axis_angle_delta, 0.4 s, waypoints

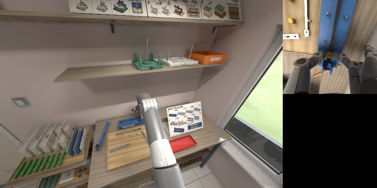R 776 -86 89, 0 0 -100, 99 10 0, 17, tips 0 -22 175, 30 110 168, 0 18 176, -30 108 169. Base. Camera 26 131 886, 81 -25 -53, -29 -96 0

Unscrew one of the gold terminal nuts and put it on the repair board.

position: 0.0 0.0 0.0; rotation: 0.00 0.00 1.00 29.0; gripper: 0.4; thumb: 0.0 -0.1 0.0; index: 0.0 0.0 0.0; middle: 0.0 0.0 -0.1; ring: 0.0 0.1 0.0
base: 0.0 0.0 0.0
